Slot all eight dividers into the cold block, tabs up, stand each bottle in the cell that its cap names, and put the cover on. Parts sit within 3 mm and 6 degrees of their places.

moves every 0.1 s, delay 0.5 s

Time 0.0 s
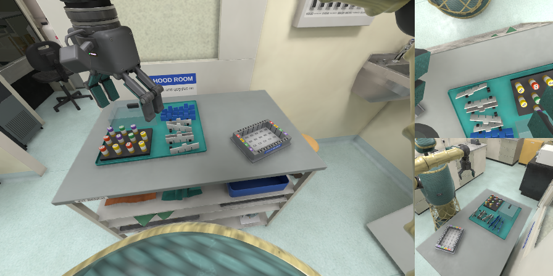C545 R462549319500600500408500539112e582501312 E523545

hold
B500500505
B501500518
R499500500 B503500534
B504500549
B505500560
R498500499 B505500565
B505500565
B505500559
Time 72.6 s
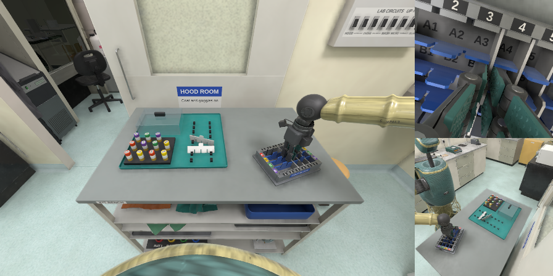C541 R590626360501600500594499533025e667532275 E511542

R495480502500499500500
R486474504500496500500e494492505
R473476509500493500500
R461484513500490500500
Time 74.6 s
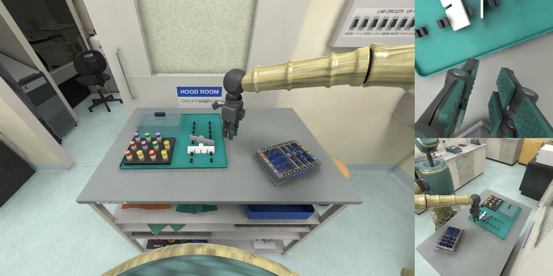C541 R523612383500600500556500583024e618523322 E511542

R481509507500495501500
R490508503500497500500
R497506501
hold
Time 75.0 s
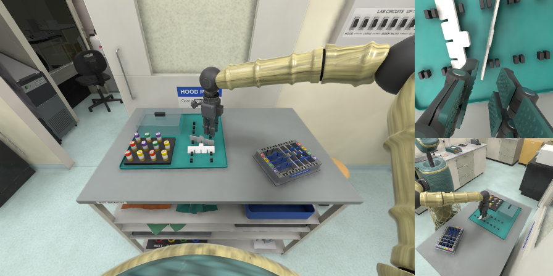C541 R504614389500600500540500592024e602527331 E511542

hold
hold
hold
hold
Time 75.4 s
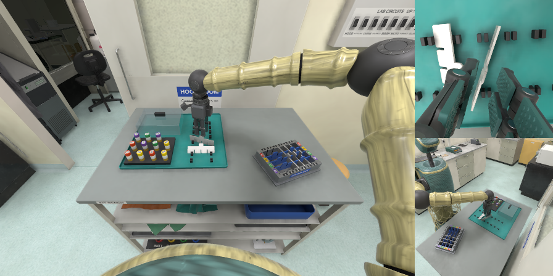C541 R497618392500600499533500594024e597530334 E511542

hold
R500499500
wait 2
R500500499
R500500499500500500494
hold
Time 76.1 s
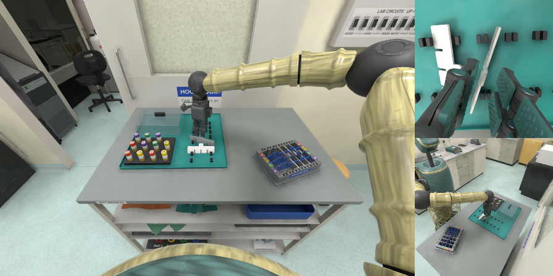C541 R497618392500600500533500594024e597530334 E511542

hold
hold
R500501500
R500506501
R500513501500501500500
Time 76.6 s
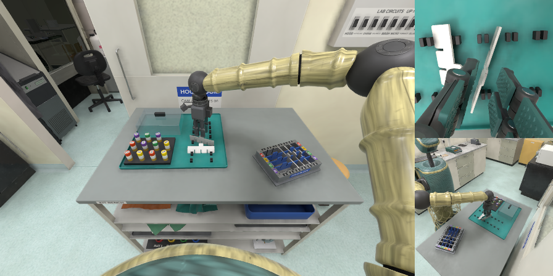C541 R497618392500600500533500594018e597529334 E511542

R500518500
R500519500
R499515500
R499510500
R500504499
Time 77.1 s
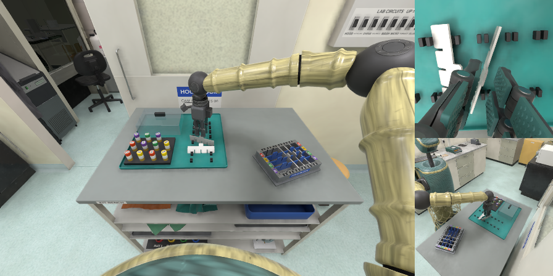C541 R497620392500600500534500594018e597531335 E511542

hold
R500499500
hold
hold
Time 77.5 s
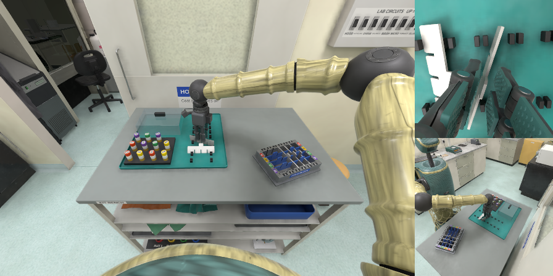C541 R497627392500600500534500594018e597534336 E511542

hold
R500500500500500500482
hold
hold
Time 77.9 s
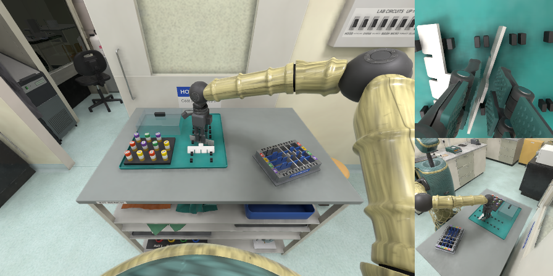C541 R497628392500600500534500594018e597534336 E511542

hold
hold
hold
hold
hold
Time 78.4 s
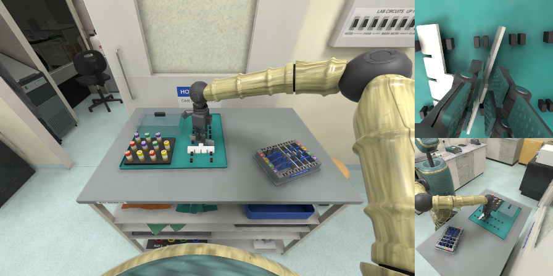C541 R497628392500600500534500594002e597534336 E511542

R500491500
R502483499500501500500
R513476494500504500500
R527474488500508500500
R539477484500511500500
R545484481500513500500
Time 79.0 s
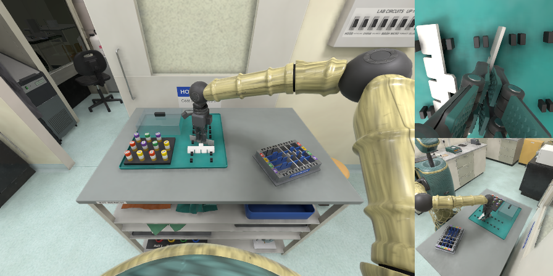C541 R497627392500600500534500594002e597533336 E511542

R548488481499514500500
R549491481499514500500
R549493480499514499500
R549494480499514499500
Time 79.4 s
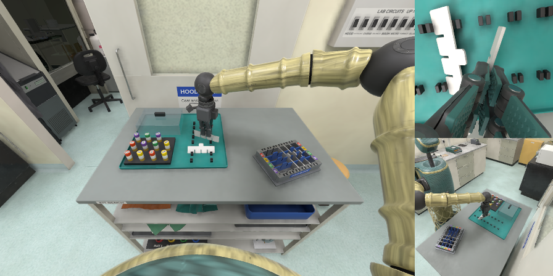C541 R507616388500600501544499590002e607526329 E511542

R548494480500514500500e540498467
R549495480500515500500e539500465
R549495480499515499500e537499464
R548494480499514499500
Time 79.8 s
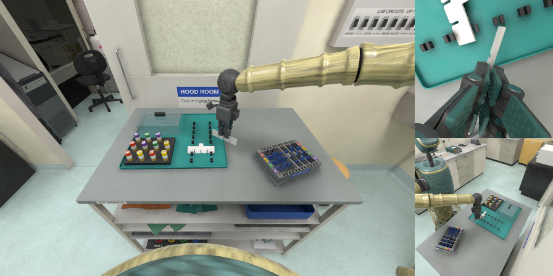C541 R528612379500600501562500578002e625521316 E511542

R548495480499514499500
R549497480500514499500
R546499481500513500500
R542501483499512500500
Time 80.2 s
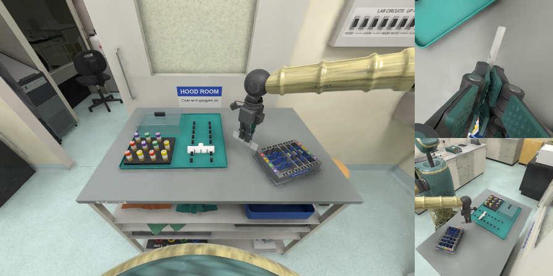C541 R550609370500600501578500563002e643520301 E511542

R535503487499510499500
R526507490500508499500
R515508494500505499500
R507507497
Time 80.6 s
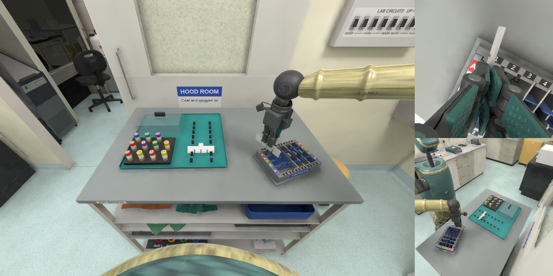C541 R571608361500600501589500546002e657522283 E511542

R502504499
R500501500
hold
hold
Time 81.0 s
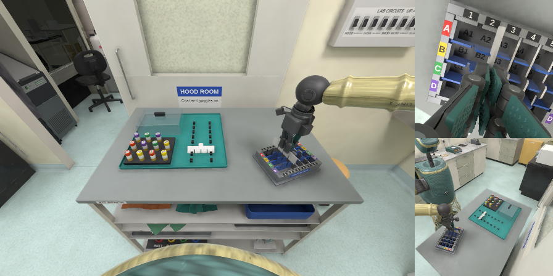C541 R583611357500600500594500534002e665525273 E511542

hold
hold
R499500500500501500500
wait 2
R499506500
R499513500e502508504
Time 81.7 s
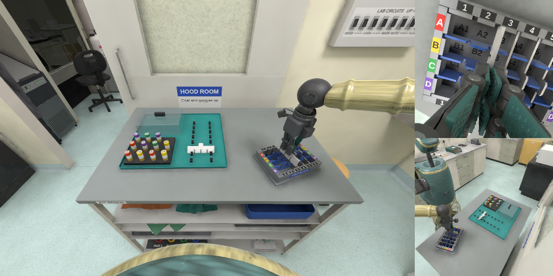C541 R584612356500600500594500534002e665525273 E511542

R500517501
R500519500
R499519500
R499518500
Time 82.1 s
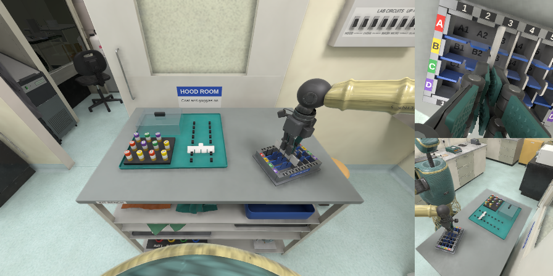C541 R583613357500600500594500533002e665525274 E511542

R500515500
R500511500
hold
R500501500
